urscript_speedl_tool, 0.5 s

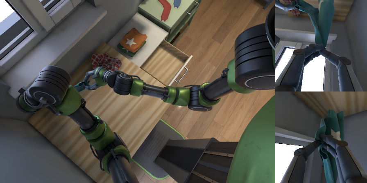R -235 805 278, -79 61 -10, 26 19 -95, 0, tips 0 -6 146, 12 4 147, -12 6 148. L -335 580 170, -42 81 42, -65 6 -76, 0, tips 0 2 140, 12 -2 143, -12 -9 145. Base. Camera 1918, 3 96 28, 100 -3 0

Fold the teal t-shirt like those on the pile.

speedl(in_tool([-0.042, -0.044, -0.027, -0.12, 0.33, -0.20]), a=5) # right
rq_move(255) # right
set_thumb([0.000, 0.000, 0.000]) # right
set_index([0.000, 0.000, 0.000]) # right
set_middle([0.000, 0.000, 0.000]) # right
speedl(in_tool([0.017, 0.087, 0.033, -0.06, 0.11, -0.06]), a=5) # left
rq_move(255) # left
set_thumb([0.000, 0.000, 0.000]) # left
set_index([0.000, 0.000, 0.000]) # left
set_middle([0.000, 0.000, 0.000]) # left
set_base([0.000, 0.000, 0.000])
